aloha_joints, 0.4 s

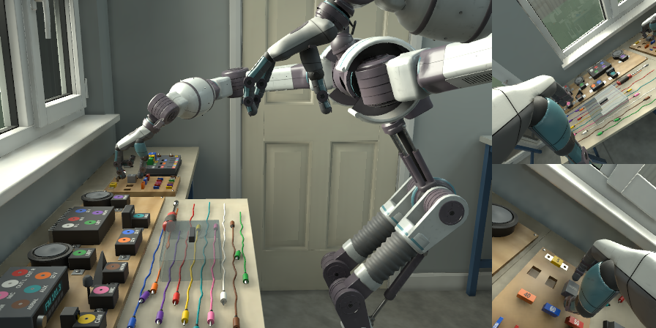R joints 113 36 -93 96 48 -65 68, 843 -68 49, 1 1 -100, 100 5 1, 22, tips 21 29 153, 22 87 155, 8 54 93. L joints 102 131 -53 128 112 -63 3, 362 582 369, 0 0 -100, -100 0 0, 119, tips 22 14 152, 30 -130 154, 6 -130 154. Torso joints 388. Base. Camera 445 1503 487, 0 -97 -25, -100 0 0
[1.777, 2.285, -0.927, 2.228, 1.957, -1.092, 0.048, 1.00, 0.022, 0.014, 0.152, 0.030, -0.130, 0.154, 0.006, -0.130, 0.154, 1.966, 0.627, -1.628, 1.683, 0.839, -1.135, 1.190, 0.18, 0.021, 0.029, 0.153, 0.022, 0.087, 0.155, 0.008, 0.054, 0.093, 0.388, 0.000, 0.000, 0.000]

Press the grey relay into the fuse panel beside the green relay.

[1.776, 2.285, -0.926, 2.228, 1.957, -1.092, 0.049, 1.00, 0.022, 0.014, 0.152, 0.030, -0.130, 0.154, 0.006, -0.130, 0.154, 1.961, 0.627, -1.629, 1.682, 0.833, -1.131, 1.192, 0.17, 0.021, 0.031, 0.153, 0.022, 0.085, 0.155, 0.008, 0.055, 0.093, 0.388, 0.000, 0.000, 0.000]
